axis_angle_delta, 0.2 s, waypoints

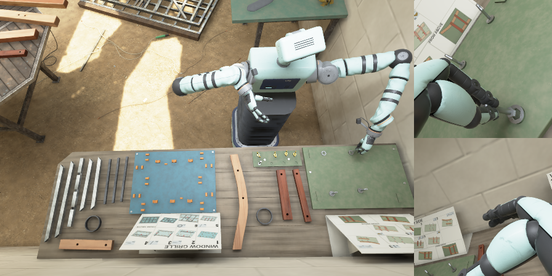R 376 -116 1271, 23 91 -35, 97 -25 -1, 81, tips 13 -10 103, 18 89 104, 3 90 105. L 439 418 932, -1 1 -100, -98 21 2, 0, tips 12 -32 105, 19 -41 105, 6 -47 105. Base. Camera 830 -328 2136, -36 -5 -93, -1 100 -5

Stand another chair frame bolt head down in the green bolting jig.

right position: 0.0 0.0 0.0; rotation: 0.84 0.26 -0.47 0.3
left position: -0.1 0.0 -0.6; rotation: 0.58 -0.81 -0.11 0.1; thumb: 0.1 -0.3 -0.1; index: 0.0 -0.2 0.0; middle: 0.0 0.1 -0.1
base: 0.0 0.0 0.0
